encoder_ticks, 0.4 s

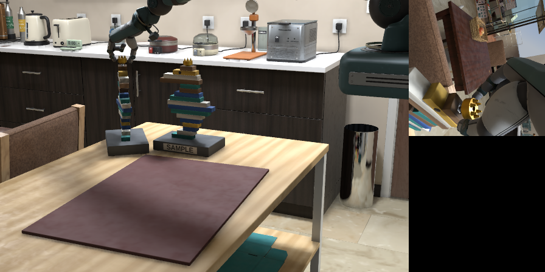R joints 3 65 48 16 -39, 881 -55 294, 30 -40 -87, 89 45 10, 21, tips 15 22 124, 15 71 125, 7 43 72. Torso joints 787. Base. Camera -121 1377 526, 43 -86 -27, -90 -44 -1
2084,2792,2595,2227,1604,21,15,22,124,15,71,125,7,43,72,787,0,0,2048

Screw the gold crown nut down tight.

2076,2748,2740,2031,1422,21,15,22,124,15,72,125,6,44,74,787,0,0,2048
